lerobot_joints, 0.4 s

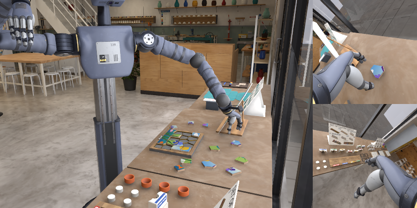R joints 109 69 -67 108 -94 98 -142, 479 -340 639, 0 0 -100, 100 0 0, 96, tips 15 -12 123, 21 106 124, 4 106 125, -13 107 122, -28 104 102. L joints 19 70 -53 72 42 -71 126, 349 658 92, 0 0 -100, 33 -95 0, 77, tips 15 -1 125, 23 -92 125, 7 -93 125, -10 -41 66, -21 -39 59. Torso joints 913. Camera 1532 -256 696, -90 33 -29, 35 94 -1
{"right_j1.pos": 109.4, "right_j2.pos": 68.9, "right_j3.pos": -67.0, "right_j4.pos": 108.0, "right_j5.pos": -94.0, "right_j6.pos": 98.1, "right_j7.pos": -142.4, "right_grip.pos": 100, "right_thumb_x.pos": 15.0, "right_thumb_y.pos": -12.0, "right_thumb_z.pos": 123.1, "right_index_x.pos": 21.1, "right_index_y.pos": 105.6, "right_index_z.pos": 124.2, "right_middle_x.pos": 4.0, "right_middle_y.pos": 106.3, "right_middle_z.pos": 125.3, "right_ring_x.pos": -12.5, "right_ring_y.pos": 106.7, "right_ring_z.pos": 121.6, "right_little_x.pos": -28.1, "right_little_y.pos": 104.4, "right_little_z.pos": 102.2, "left_j1.pos": 18.7, "left_j2.pos": 69.8, "left_j3.pos": -53.3, "left_j4.pos": 72.3, "left_j5.pos": 41.8, "left_j6.pos": -70.5, "left_j7.pos": 125.6, "left_grip.pos": 80, "left_thumb_x.pos": 15.0, "left_thumb_y.pos": -0.8, "left_thumb_z.pos": 124.5, "left_index_x.pos": 23.4, "left_index_y.pos": -92.3, "left_index_z.pos": 125.1, "left_middle_x.pos": 6.6, "left_middle_y.pos": -93.1, "left_middle_z.pos": 125.3, "left_ring_x.pos": -9.9, "left_ring_y.pos": -40.6, "left_ring_z.pos": 65.8, "left_little_x.pos": -21.1, "left_little_y.pos": -39.4, "left_little_z.pos": 59.4, "t1.pos": 913.2}

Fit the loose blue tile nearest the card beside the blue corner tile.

{"right_j1.pos": 109.4, "right_j2.pos": 68.9, "right_j3.pos": -67.0, "right_j4.pos": 108.0, "right_j5.pos": -93.9, "right_j6.pos": 98.1, "right_j7.pos": -142.5, "right_grip.pos": 100, "right_thumb_x.pos": 14.9, "right_thumb_y.pos": -12.0, "right_thumb_z.pos": 123.1, "right_index_x.pos": 21.1, "right_index_y.pos": 105.6, "right_index_z.pos": 124.3, "right_middle_x.pos": 3.9, "right_middle_y.pos": 106.3, "right_middle_z.pos": 125.3, "right_ring_x.pos": -12.6, "right_ring_y.pos": 106.7, "right_ring_z.pos": 121.6, "right_little_x.pos": -28.2, "right_little_y.pos": 104.3, "right_little_z.pos": 102.2, "left_j1.pos": 25.5, "left_j2.pos": 56.5, "left_j3.pos": -51.0, "left_j4.pos": 49.9, "left_j5.pos": 42.5, "left_j6.pos": -74.9, "left_j7.pos": 127.6, "left_grip.pos": 80, "left_thumb_x.pos": 15.0, "left_thumb_y.pos": -1.0, "left_thumb_z.pos": 124.5, "left_index_x.pos": 23.4, "left_index_y.pos": -92.5, "left_index_z.pos": 125.1, "left_middle_x.pos": 6.6, "left_middle_y.pos": -93.3, "left_middle_z.pos": 125.3, "left_ring_x.pos": -9.9, "left_ring_y.pos": -40.4, "left_ring_z.pos": 65.3, "left_little_x.pos": -21.6, "left_little_y.pos": -39.5, "left_little_z.pos": 59.0, "t1.pos": 913.2}
